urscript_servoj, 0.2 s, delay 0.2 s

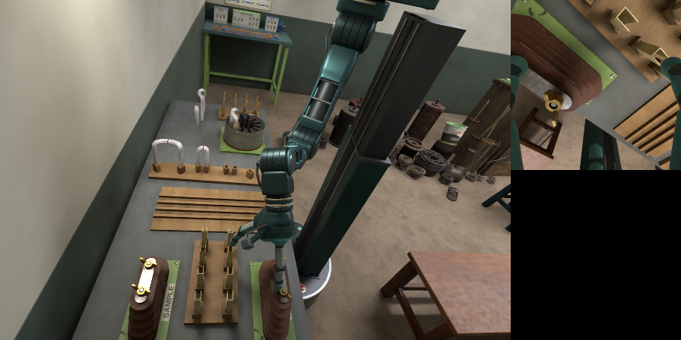R joints -69 29 87 26 -84 141, 221 486 143, 1 1 -100, 37 -93 -1, 148, tips 0 -87 152, 73 42 152, -73 42 153. Torso joints 760. Base. Camera 298 848 699, -2 -77 -64, -98 -10 16
servoj([-1.1959, 0.5015, 1.5207, 0.4524, -1.4688, 2.4680])
rq_move(0)
set_thumb([0.000, -0.087, 0.152])
set_index([0.073, 0.042, 0.152])
set_middle([-0.073, 0.042, 0.153])
set_torso([0.760])
set_base([0.000, 0.000, 0.0000])

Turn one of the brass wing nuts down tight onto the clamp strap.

servoj([-1.3431, 0.3906, 1.7114, 0.1767, -1.4203, 2.9023])
rq_move(17)
set_thumb([0.000, -0.077, 0.155])
set_index([0.073, 0.042, 0.153])
set_middle([-0.072, 0.042, 0.152])
set_base([0.000, 0.000, -0.0004])
